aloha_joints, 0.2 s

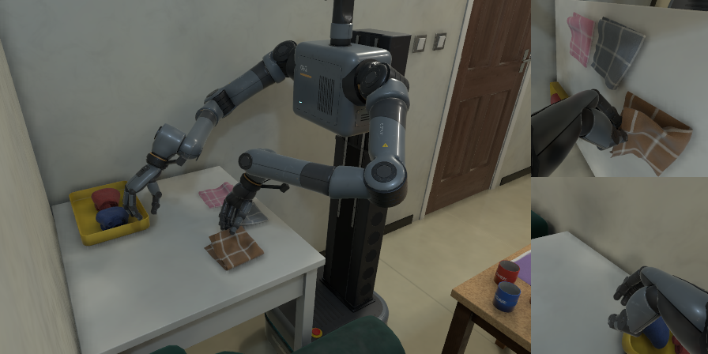R joints 49 33 -58 85 29 -61 62, 677 -50 886, 0 11 -99, 100 5 1, 26, tips 17 25 123, 25 68 125, 6 68 125, -14 68 121. L joints 34 49 -55 114 -146 66 138, 473 87 836, 59 41 -70, -3 87 49, 0, tips 16 -37 124, 24 -51 125, 6 -49 125, -13 -47 121. Torso joints 685. Base. Camera 861 925 1477, -46 -76 -46, -86 51 0
[0.601, 0.862, -0.965, 1.988, -2.554, 1.150, 2.417, 0.00, 0.016, -0.037, 0.124, 0.024, -0.051, 0.125, 0.006, -0.049, 0.125, -0.013, -0.047, 0.121, 0.852, 0.572, -1.018, 1.478, 0.514, -1.061, 1.082, 0.27, 0.017, 0.025, 0.123, 0.025, 0.068, 0.125, 0.006, 0.068, 0.125, -0.014, 0.068, 0.121, 0.685, 0.000, 0.000, 0.000]

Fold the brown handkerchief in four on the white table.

[0.622, 0.802, -0.993, 1.952, -2.592, 1.205, 2.422, 0.00, 0.019, -0.059, 0.116, 0.023, -0.037, 0.119, 0.006, -0.043, 0.122, -0.012, -0.047, 0.121, 0.852, 0.572, -1.018, 1.479, 0.513, -1.062, 1.083, 0.28, 0.017, 0.025, 0.124, 0.026, 0.068, 0.125, 0.006, 0.068, 0.125, -0.015, 0.069, 0.121, 0.685, 0.000, 0.000, 0.000]
